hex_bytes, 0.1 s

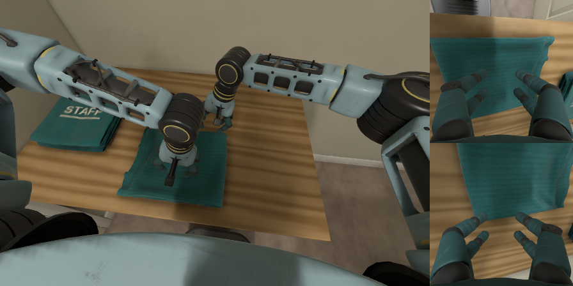R -10 447 355, -24 97 4, -96 -24 13, 44, tips 19 -30 131, 19 30 131, -19 30 131, -19 -31 131. L -108 443 199, -24 97 3, -96 -24 13, 45, tips 18 30 131, 19 -30 131, -19 -31 131, -19 30 131. Base. Head 8 58. Camera 1373, 0 85 53, 100 0 0

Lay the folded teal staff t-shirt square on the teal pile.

8407397D27EE80780499680080080080080080080080080080080080078D80F80880080080098C800800800800800800800800800800800800800800800800800
